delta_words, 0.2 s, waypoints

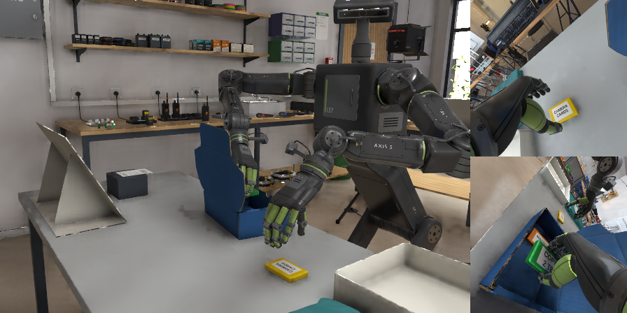R 20 337 1160, -25 96 -14, 44 -2 -90, 52, tips 15 16 124, 21 83 125, 4 83 125, -12 79 122, -27 79 110. L 114 334 811, -1 100 1, 81 0 58, 75, tips 15 -2 125, 21 -92 126, 4 -92 125, -13 -92 121, -27 -91 108. Base. Camera 1202, 0 20 98, 100 -1 0

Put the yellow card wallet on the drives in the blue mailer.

R left 1 down 33 tipaway 0 close 15t501528493i500483498m500490499r500499499l500501500 L right 1 down 35 near 1 ccw 1 close 1t500500500i500500500r500500500l499497499 B500500500
